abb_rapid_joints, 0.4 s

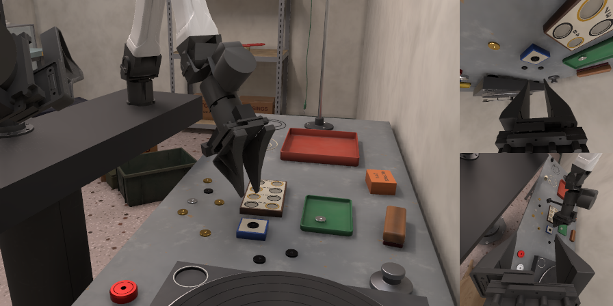R joints -10 -6 125 71 40 42, 260 -183 286, 3 78 -63, 83 33 45, 75. L joints 33 28 126 -20 89 -1, 435 51 78, 59 -41 -69, 57 82 0, 28. Camera 670 -590 393, -36 87 -34, 92 39 0
T_ROB_R: MoveAbsJ [-10.1,-6.0,124.6,71.5,39.6,42.0], vmax, fine, tool0;
T_ROB_R: g_MoveTo 75.0;
T_ROB_L: MoveAbsJ [33.2,27.8,126.3,-20.2,88.7,-1.2], vmax, fine, tool0;
T_ROB_L: g_MoveTo 28.1;

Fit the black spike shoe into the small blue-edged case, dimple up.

T_ROB_L: MoveAbsJ [33.1,25.2,130.2,-24.0,88.6,-1.2], vmax, fine, tool0;
